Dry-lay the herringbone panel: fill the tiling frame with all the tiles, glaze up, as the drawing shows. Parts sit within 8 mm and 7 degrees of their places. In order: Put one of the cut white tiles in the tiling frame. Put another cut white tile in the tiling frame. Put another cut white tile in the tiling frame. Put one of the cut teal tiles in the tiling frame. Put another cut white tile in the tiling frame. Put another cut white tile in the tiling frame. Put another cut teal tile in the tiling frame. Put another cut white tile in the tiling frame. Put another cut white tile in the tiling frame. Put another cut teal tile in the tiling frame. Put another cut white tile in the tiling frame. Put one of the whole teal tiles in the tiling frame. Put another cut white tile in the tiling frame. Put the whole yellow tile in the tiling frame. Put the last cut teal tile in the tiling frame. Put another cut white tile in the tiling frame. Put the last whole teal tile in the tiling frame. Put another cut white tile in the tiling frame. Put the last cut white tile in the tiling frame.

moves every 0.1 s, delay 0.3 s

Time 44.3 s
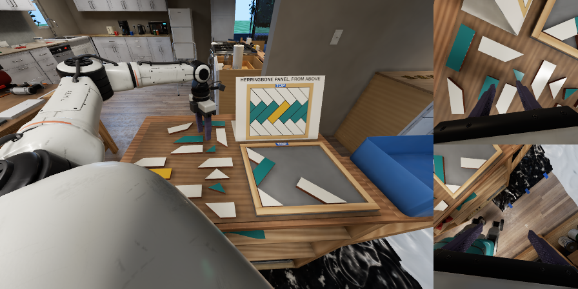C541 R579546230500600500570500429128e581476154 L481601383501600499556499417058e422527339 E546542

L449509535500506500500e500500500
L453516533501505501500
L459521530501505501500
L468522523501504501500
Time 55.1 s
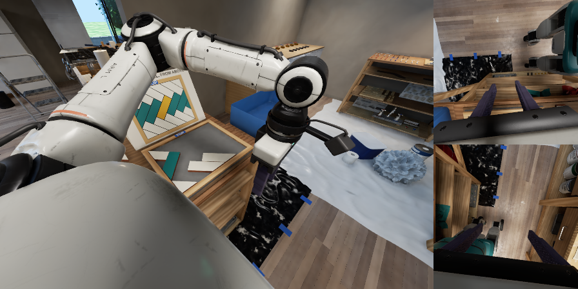C541 R579546229500600500570500429128e581476154 L530583306500600500433500426053e464509341 E546542

hold
hold
hold
hold
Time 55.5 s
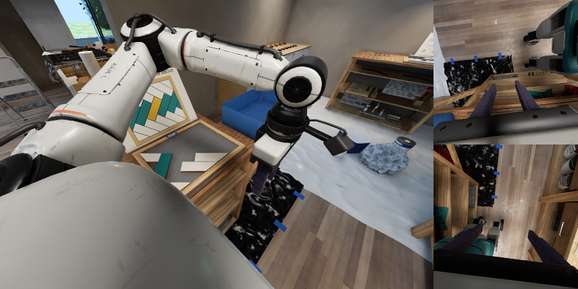C541 R579546230500600500570500429128e581476154 L530583306500600500433500426053e464509341 E546542

B504500500
B514500500
B526500500
B537500500
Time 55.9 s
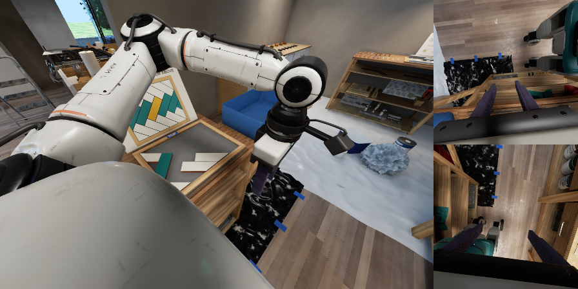C541 R579546230500600500570500429128e581476154 L530583306500600500433500425053e464509341 E546542

B546500500
B553500500
B559500500
B564500499
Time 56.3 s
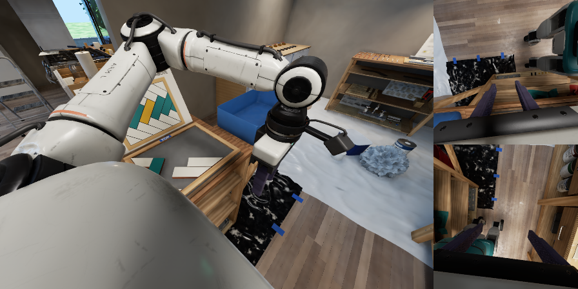C541 R579546230500600500570500429128e579476153 L530583306500600500433500425053e462509339 E546542

B566500499
B565500500
B563500500
B558500500
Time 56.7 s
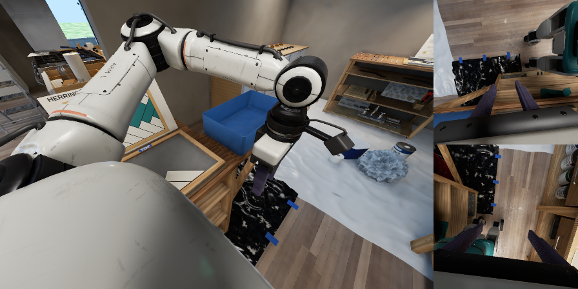C541 R579546230500600500570500429128e578476152 L530583306500600500433500425053e461509338 E546542

B552500500
B544500500
B535500500
B524500500
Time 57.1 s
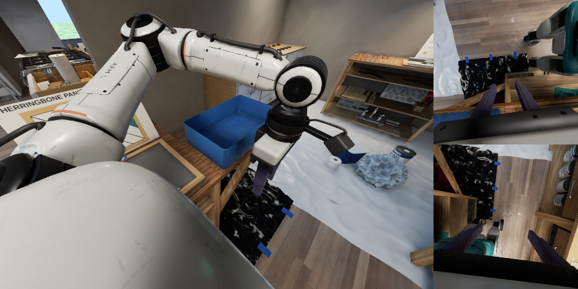C542 R579546230500600500570500429128e579476152 L530583306500600500433500425053e461509339 E546542

B512500500
B503500502
B499500509
B499500520
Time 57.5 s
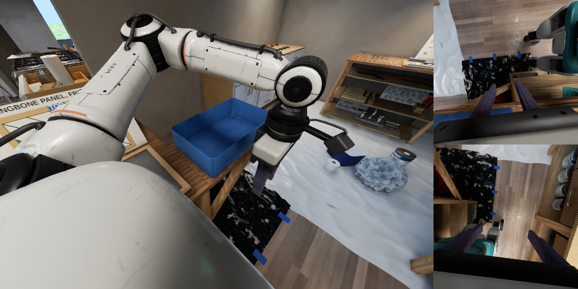C542 R579546230500600500570500429128e580476154 L530583306499600500433499425053e463509340 E546542

B500500531
R500500502 B501500541
L499500501 B501500549
B500500557
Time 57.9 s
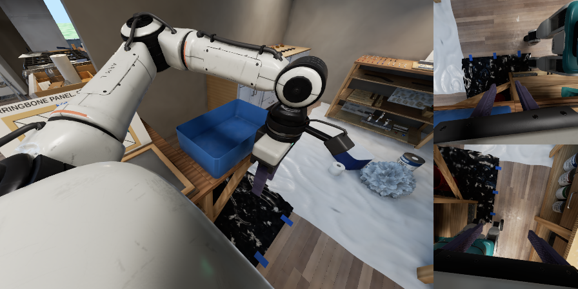C541 R579546230500600500570500429128e580476153 L530583306500600500433500425053e465510341 E546542

B500500564
L499500500 B500500570
B500500575
B500500578
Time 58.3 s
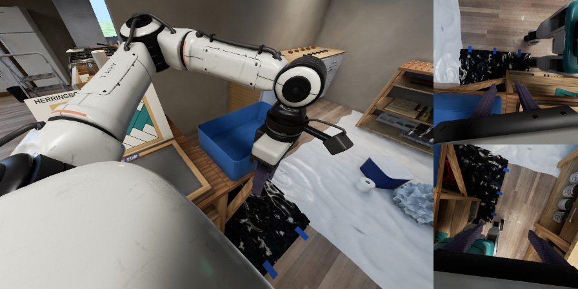C541 R579546230500600500570500429128e579476152 L529583306500600500433500425053e467510342 E546542

B500500579
B500500579
B500500578
B500500576
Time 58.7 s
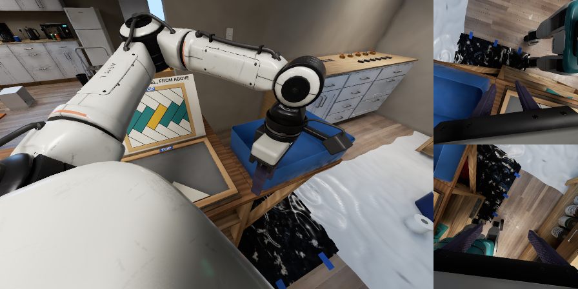C542 R579546230500600500570500429128e579476152 L529583306500600500433500425053e467510342 E546542

B500500572
B500500566
B500500559
B500500552
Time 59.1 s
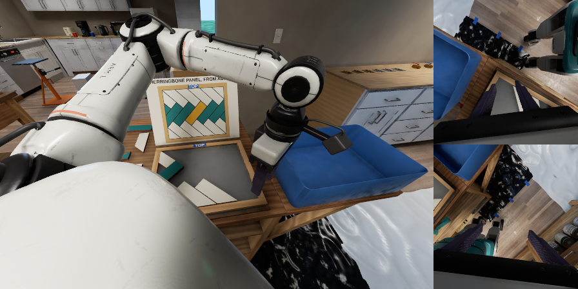C542 R579546230500600500570500429128e579476152 L529583306500600500433500425053e467510342 E546542

B500500543
B500500533
L501500499 B500500523
B500500513
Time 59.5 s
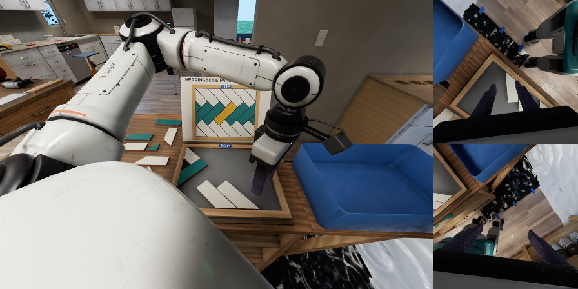C542 R579546230500600500570500429128e580476153 L529583306500600500433500425053e465510341 E546542

R501500499
hold
hold
hold
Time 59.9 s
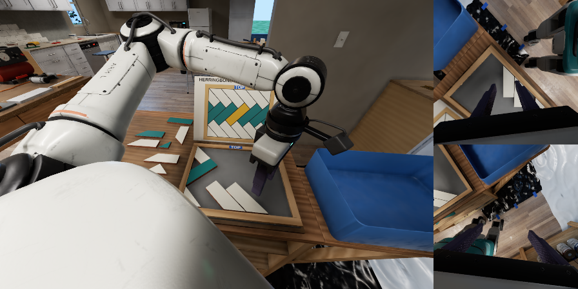C542 R579546230500600500570500429128e581476155 L530583306500600500433500425053e464510341 E546542

hold
L495502507500498500505
L489503515500497500500
L479506527500494500500
L471509536500491500500
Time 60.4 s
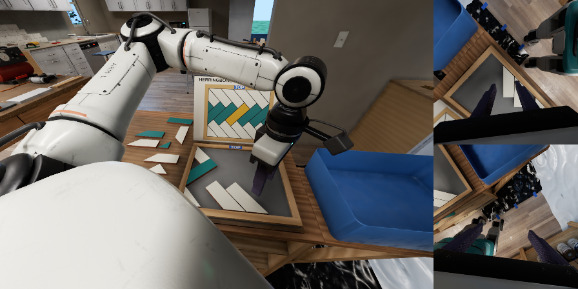C541 R579546230500600500570500429128e581476154 L530583306500600500433500425053e464510341 E546542

L463511542500490500500e448515502
L457511545500489500500e444516497
L453511544500488500500e443518492
L451512542501488501500
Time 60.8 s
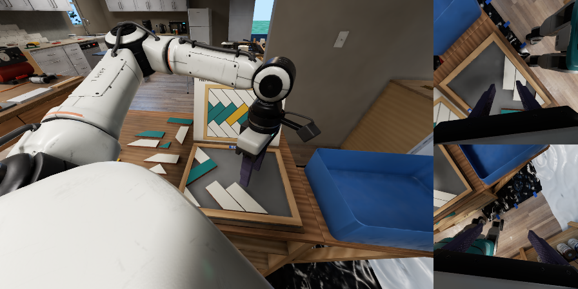C541 R579546230500600500570500429128e581476154 L521586316500600500440500420058e451514343 E546542

L448512539501488501500
L446512536501488501500
L443512532501488501500
L442513529501488501500
